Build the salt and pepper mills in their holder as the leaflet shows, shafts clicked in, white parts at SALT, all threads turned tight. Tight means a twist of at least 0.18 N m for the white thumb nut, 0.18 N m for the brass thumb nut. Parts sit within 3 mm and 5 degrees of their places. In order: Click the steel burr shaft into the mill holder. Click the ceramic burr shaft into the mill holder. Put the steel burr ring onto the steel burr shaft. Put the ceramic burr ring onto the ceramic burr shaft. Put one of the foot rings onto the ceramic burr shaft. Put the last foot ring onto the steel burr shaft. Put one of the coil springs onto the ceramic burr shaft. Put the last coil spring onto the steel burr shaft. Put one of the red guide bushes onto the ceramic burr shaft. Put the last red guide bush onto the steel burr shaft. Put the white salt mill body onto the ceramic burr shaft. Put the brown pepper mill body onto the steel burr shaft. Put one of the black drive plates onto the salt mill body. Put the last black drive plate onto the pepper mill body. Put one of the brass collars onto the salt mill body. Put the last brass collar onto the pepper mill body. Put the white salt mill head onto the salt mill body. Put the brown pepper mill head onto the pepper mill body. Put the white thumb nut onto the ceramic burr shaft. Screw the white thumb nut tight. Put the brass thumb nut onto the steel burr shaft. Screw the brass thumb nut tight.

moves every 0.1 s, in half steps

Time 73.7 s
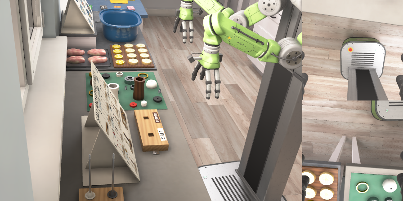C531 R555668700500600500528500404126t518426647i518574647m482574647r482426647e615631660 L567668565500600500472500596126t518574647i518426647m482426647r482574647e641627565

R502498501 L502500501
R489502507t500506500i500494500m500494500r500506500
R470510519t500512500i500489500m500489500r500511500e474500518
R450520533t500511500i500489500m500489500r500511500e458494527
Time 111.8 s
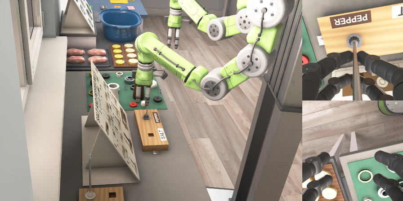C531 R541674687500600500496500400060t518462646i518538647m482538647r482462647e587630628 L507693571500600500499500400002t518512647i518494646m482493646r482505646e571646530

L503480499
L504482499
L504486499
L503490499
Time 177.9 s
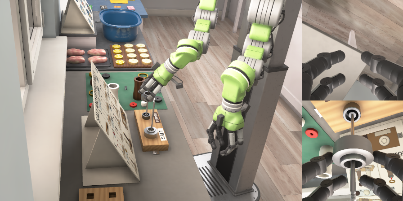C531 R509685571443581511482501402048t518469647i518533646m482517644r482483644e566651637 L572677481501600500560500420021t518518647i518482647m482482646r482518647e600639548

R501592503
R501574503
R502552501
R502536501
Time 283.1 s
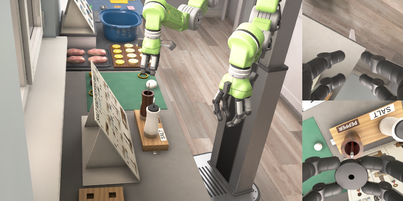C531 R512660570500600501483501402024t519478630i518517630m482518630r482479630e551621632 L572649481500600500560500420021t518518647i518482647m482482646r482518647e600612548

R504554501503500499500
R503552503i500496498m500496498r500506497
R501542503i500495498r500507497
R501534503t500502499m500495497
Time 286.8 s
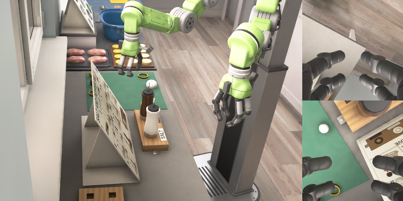C531 R490671589501600500465500406048t519468630i518532630m482532631r482468631e544628641 L572649481500600500560500420021t518518647i518482647m482482646r482518647e600612548

R427534567502518501500
R429536566499518502500
R429540566499516502500
R429544566499516502500
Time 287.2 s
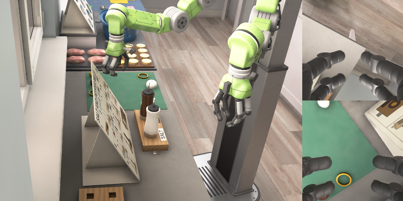C531 R475680603501600500453500412048t519468630i518532630m482532631r482468631e538629646 L572649481500600500560500420021t518518647i518482647m482482646r482518647e600612548

R430544564499516502500
R430544564499518502500
R430542564501518503500
R433540561501516503500
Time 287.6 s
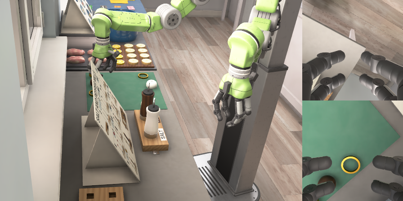C531 R460689616501600500443501418048t519468630i518532630m482532631r482468631e529627649 L572649481500600500560500420021t518518647i518482647m482482646r482518647e600612548

R446532549499512502500
R462522535499508502500
R481512518
R495502509499502504500
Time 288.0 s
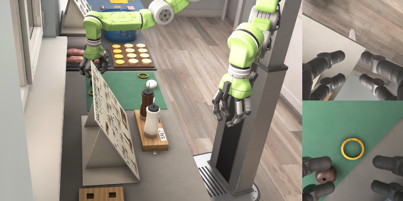C531 R451695624501600500437501422048t519468630i518532630m482532631r482468631e522624651 L572649481501600500560500420021t518518647i518482647m482482646r482518647e600612548

hold
Re496490499
hold
hold
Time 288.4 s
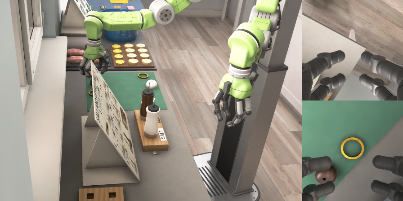C531 R451695624500600500437500422048t519468630i518532630m482532631r482468631e523624651 L572649481500600500561500420021t518518647i518482647m482482646r482518647e600612548

R502500501500500500500
R502508501e495504496 L501508503e497512497
R501524503e494516498 L501524503e498526499
R501540503e494526498 L501540503e498540499
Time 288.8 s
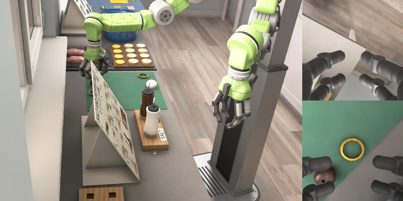C531 R451697624500600500437500422048t519468630i518532630m482532631r482468631e523625651 L572652481501600500560500420021t518518647i518482647m482482646r482518647e600615548

R501540503e496530499 L501540503e498540499
R502532501e496530499 L502534501e498534499
R502526501e498530499 L501526503e498528499
R503528503e498530499 L503526503e498530499
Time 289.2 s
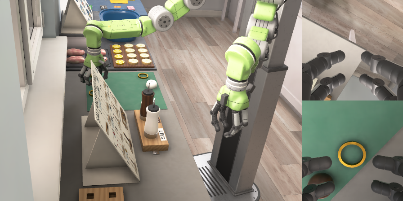C531 R451705624500600500437500422048t519468630i518532630m482532631r482468631e523632651 L572660481501600500560500420021t518518647i518482647m482482646r482518647e600622548

R503528503e496528499 L503528503e498532499
R501522503e497528497 L501522503e497526497
Re497522497 Le497514497
hold
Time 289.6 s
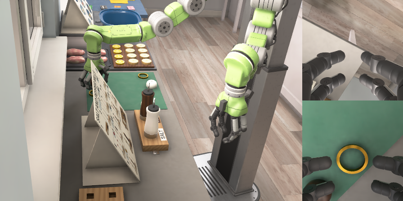C531 R451710624500600500437500422048t519468630i518532630m482532631r482468631e523638651 L572664481501600500560500420021t518518647i518482647m482482646r482518647e600628548

hold
hold
hold
R504526501
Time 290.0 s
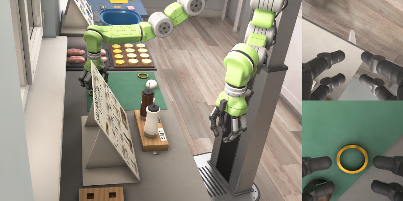C531 R451710624500600500437500422048t519468630i518532630m482532631r482468631e523638651 L572664481500600500560500420021t518518647i518482647m482482646r482518647e600627548

R504550499
R504554499
R502540501
R503522503
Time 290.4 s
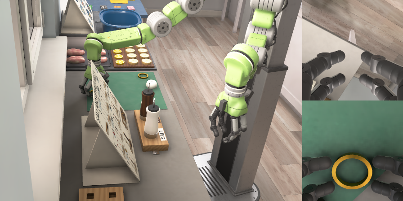C531 R451720624500600500437500422048t519468630i518532630m482532631r482468631e521638650 L572664481501600500560500420021t518518647i518482647m482482646r482518647e600628548

R503506503
hold
R503502503
Rt500502500i500497500m500497500r500502500
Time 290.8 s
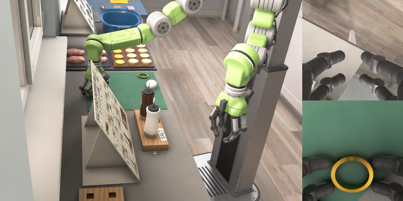C531 R451721624500600500437500422048t519468630i518532630m482532630r482468630e521638650 L572664481500600500560500420021t518518647i518482647m482482646r482518647e600628548

Rt500508500i500492500m500492500r500508500
Rt500511500i500488500m500488500r500512500
Rt500512500i500488500m500488500r500512500
Rt500500499i500499500m500499500r500501500
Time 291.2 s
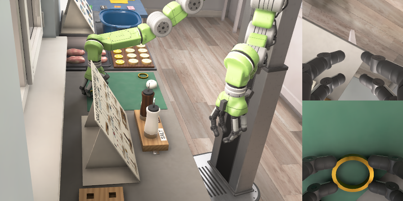C531 R451720624500600500437500422037t519474632i518527632m482528632r482473632e521638650 L572664481500600500560500420021t518518647i518482647m482482646r482518647e600628548

Rt500502497i500496497m500496497r500504497
Rt500504496i500492495m500492495r500507495
Rm500491496r500508496
R503496503
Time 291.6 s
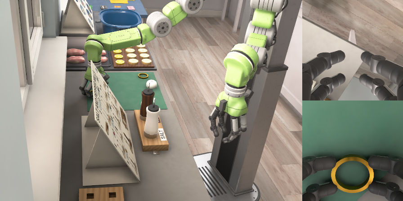C531 R451721624500600500437500422038t519473630i518526630m482527630r482472630e521638650 L572664481501600500560500420021t518518647i518482647m482482646r482518647e600628548

R506476500
R513448494500498500500
R529426479500494500500
R549418465500492500500
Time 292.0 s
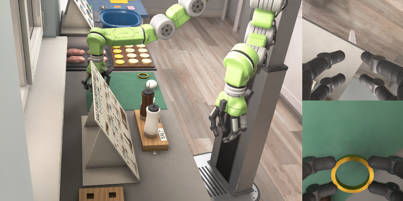C531 R454712622500600500438500421038t519473630i518526630m482527630r482472630e526641651 L572664481501600500560500420021t518518647i518482647m482482646r482518647e600627548

R562418452501490498500
R566420447501490498500
R566424447501488498500
R568424448501488498500
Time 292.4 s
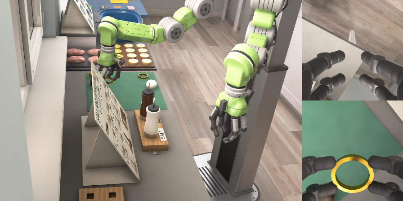C531 R469693610499600500445499416038t519473630i518526630m482527630r482472630e535643648 L572664481501600500560500420021t518518647i518482647m482482646r482518647e600627548

R568424446501488498500
R569424444501488498500
R568428442501488498500
R567432437501488498500
